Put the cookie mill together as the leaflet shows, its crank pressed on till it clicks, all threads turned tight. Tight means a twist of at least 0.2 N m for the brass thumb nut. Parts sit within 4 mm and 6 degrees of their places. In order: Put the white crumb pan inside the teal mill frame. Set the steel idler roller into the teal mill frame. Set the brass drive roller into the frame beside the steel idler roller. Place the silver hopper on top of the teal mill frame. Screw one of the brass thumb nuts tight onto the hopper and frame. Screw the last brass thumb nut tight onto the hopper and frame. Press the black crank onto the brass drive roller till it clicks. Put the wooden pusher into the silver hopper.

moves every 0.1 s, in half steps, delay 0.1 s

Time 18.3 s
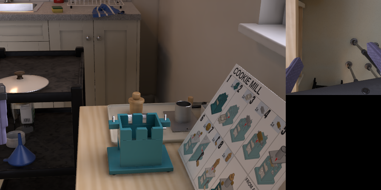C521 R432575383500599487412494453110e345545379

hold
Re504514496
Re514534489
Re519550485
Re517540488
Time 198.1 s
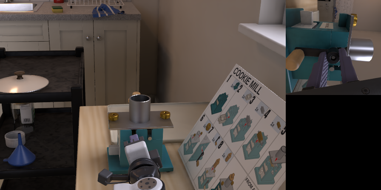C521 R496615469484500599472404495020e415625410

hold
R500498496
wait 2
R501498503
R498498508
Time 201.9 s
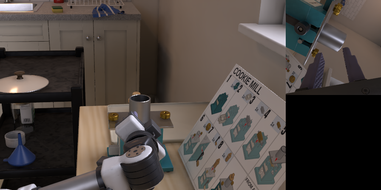C521 R499597462496508600431428503033e415621406

R499472529494506463503e496502500
R498474530494506463500e496504503
R500476531492506462505e500506504
R499480533492504462500e500506504
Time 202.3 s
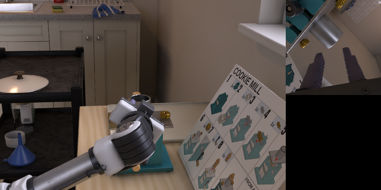C521 R498591469503513599414450509033e414622406

R498482535491504464507
R499482538491504464500
R499482538489504463500
R499486538489502463500
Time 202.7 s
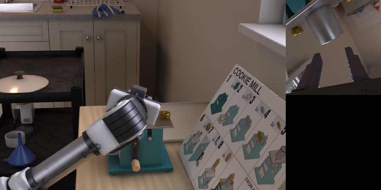C521 R498587476510518598404477514040e415623408

R498488539489502463503
R498488539487502464500
R498490539487502464500e506498501
R497492541487500464500e506496501
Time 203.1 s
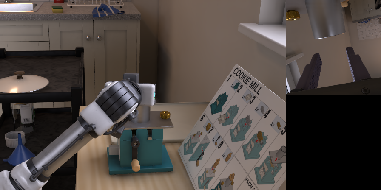C521 R498585485517523596401505516043e416624409

R497492541487500464504
R497492541484500465500
R497496541484500465500
R497496541484498465500
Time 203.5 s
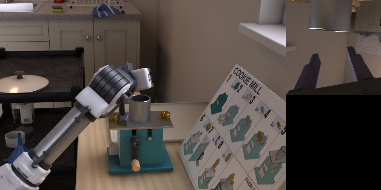C521 R497583494523528593406533514047e418623410

R497498541483498467503
R497498541483498467500
R497498541481498466500e516486499
R496498543480496468500e520482497
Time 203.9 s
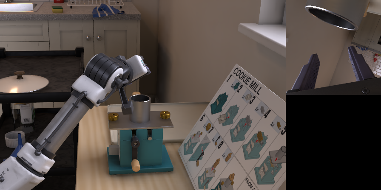C521 R497583503530533590418557506050e421622412

R496500543480496468500e521482499
R498502544480496468500
R499504542479496467500
R497502541478494469500
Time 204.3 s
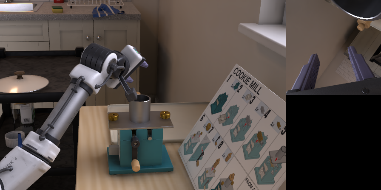C521 R496583512536538585434575494050e425619412

R496504543479494471500
R496506543477494470500
R496506543477494470500
R496506543477492470500
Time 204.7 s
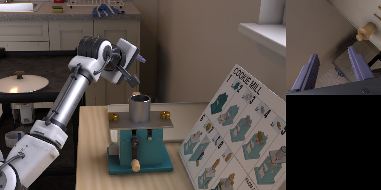C521 R496584521541544580453585477050e431614413

R499508542477492470500
R496510543476490472500
R496510543475490474500
R497512541473490473500
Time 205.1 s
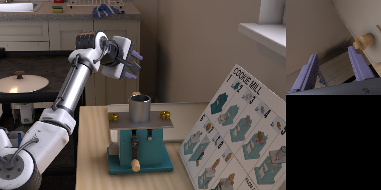C521 R495586531546548575474588459050e439608416

R499512542473490473500e537458516
R496514543474490476500e537456519
R496514543474490476500
R497518541472488475500
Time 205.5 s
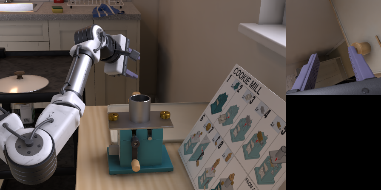C521 R494588540550553568495581441050e447599420

R497518541471486477500
R497520541471486478500
R498522539472486479500
R496524538472486479500
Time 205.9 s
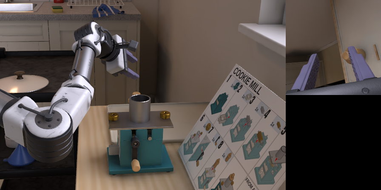C521 R494593549553558562514565426050e454591426

R497526537471486481500
R497528537470484480500
R498530535470484480500
R499534533471484483500
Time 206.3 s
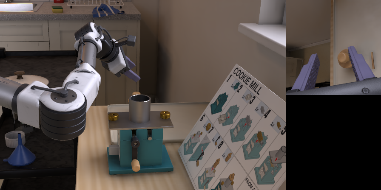C521 R494598557555563555532544416050e460583435

R500536531472482484500
R500540527470482485500
R500542522470482485500
R501542516471482486500
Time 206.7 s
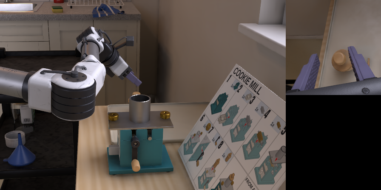C521 R494606563557567547547520414050e464576444

R502540510475482487500
R501532507479486492500
R501522503487492495500
R499510502
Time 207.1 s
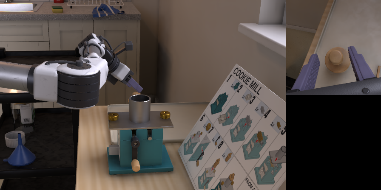C521 R494614565557571542558502418050e466572449

R500504500498500499500
R500500500
hold
R500500500
R504508502
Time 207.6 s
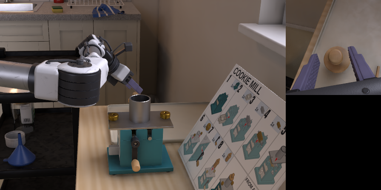C521 R494615565558571541558500419050e466572450

R505516503
R507526504
R509530505500498500500
R505524503
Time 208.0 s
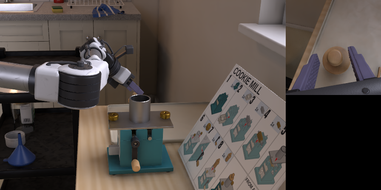C521 R495618566558571541558500419050e466574451

R502516501
R500508500502500501500
hold
hold
